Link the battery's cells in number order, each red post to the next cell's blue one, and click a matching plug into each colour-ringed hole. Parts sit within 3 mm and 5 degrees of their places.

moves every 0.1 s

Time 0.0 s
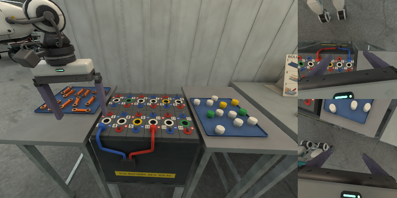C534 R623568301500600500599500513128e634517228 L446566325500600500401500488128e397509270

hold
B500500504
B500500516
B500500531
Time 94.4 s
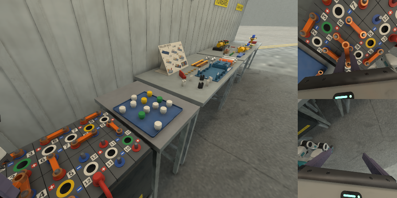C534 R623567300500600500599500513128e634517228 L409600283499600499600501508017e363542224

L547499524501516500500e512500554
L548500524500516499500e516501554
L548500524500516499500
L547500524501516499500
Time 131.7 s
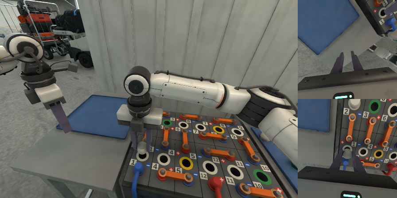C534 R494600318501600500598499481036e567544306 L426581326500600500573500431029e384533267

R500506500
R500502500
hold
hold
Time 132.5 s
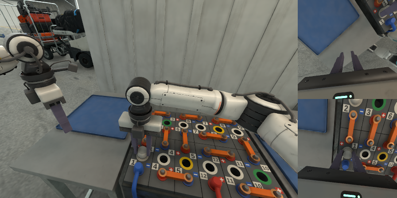C534 R494607318500600500598499481036e567548306 L426581326500600500573500432029e384533267

R500513500
R500511500e501501500
R500511500e501501500
R500514500
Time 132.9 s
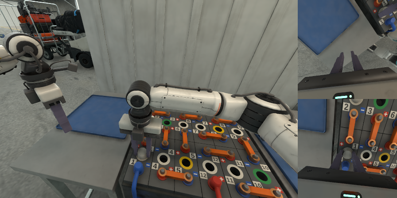C534 R494609318500600501598500481037e568548307 L426581326500600500573500432029e384533267

hold
R501513500
hold
hold
R501504500
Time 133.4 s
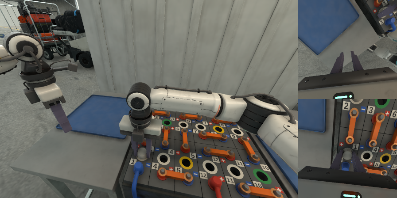C534 R494610318500600500598500481036e568549306 L426581326500600500573500432029e384533267

R501500500
R501499500
hold
hold
hold
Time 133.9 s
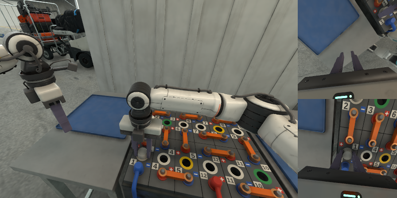C534 R494610318500600500598500481036e568549306 L426581326500600500573500432029e384532267

R500500500500500500514
hold
hold
hold
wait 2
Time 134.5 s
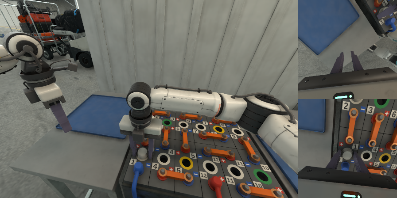C534 R494610318500600500598500481050e568549306 L426581326500600500573500431029e384532267

R500488500
R500478500
R499483499
R500494498
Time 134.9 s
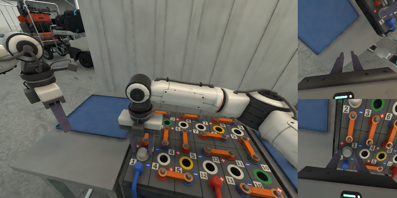C534 R494604318500600500598500481050e568546306 L426581326500600500573500432029e384532267

hold
R500500500
R500500500500500500464
hold
hold
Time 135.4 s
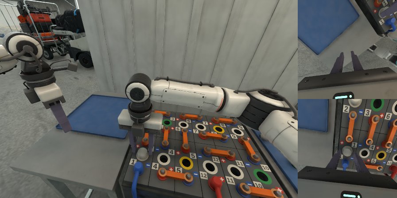C534 R494604317500600500598500481043e568546306 L426581326500600500573500432029e384532267

hold
hold
hold
R500501500
R500506500
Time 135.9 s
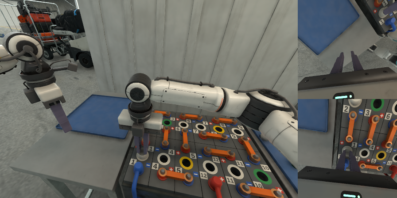C534 R494604317500600500598500481014e568546306 L426581326500600500573500432029e384532267

R500510500
R500507500
R500508500
hold
hold
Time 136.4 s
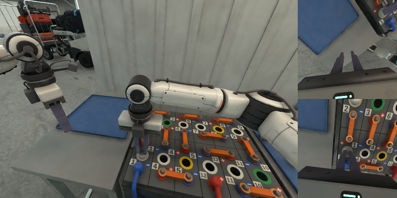C534 R494605318500600500598500481014e568547307 L426581326500600500573500431029e384533267

R500516500
R500523500
R500524500
hold
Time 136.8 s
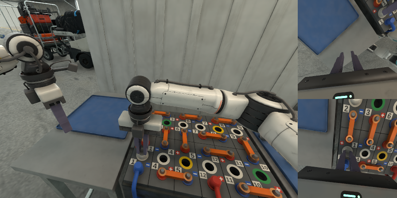C533 R494605318500600501598500481014e567547307 L426581326500600500573500432029e384533268

hold
hold
R500510500
R500498500
R500495500
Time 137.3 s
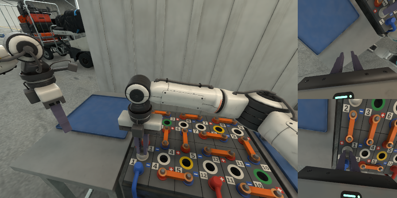C534 R494605317501600500598499481014e567546306 L426581326500600500573500432029e384532267

R500495500
hold
hold
R506494500500501500536
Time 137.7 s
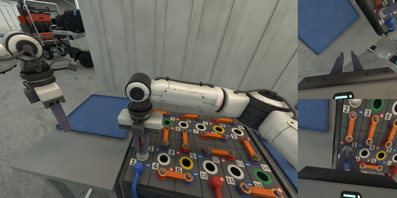C534 R494603317500600500598500481014e568546306 L426580326500600500573500431029e384532267

R515488499500502500500
R528488498500503500500
R540493498500504500500e538495493
R549497497500505500500
